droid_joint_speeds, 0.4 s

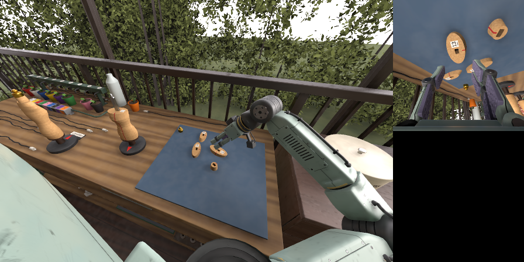R joints 49 83 -68 121 101 -82 0, 643 177 84, 7 51 -86, -95 29 9, 54. Torso joints 570. Base. Camera 228 44 508, 64 40 -66, 53 -85 0

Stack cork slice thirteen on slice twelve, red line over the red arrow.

[0.01, -0.02, -0.03, 0.01, -0.04, 0.01, 0.01, 0.55, -0.002, 0.000, 0.000, 0.000]
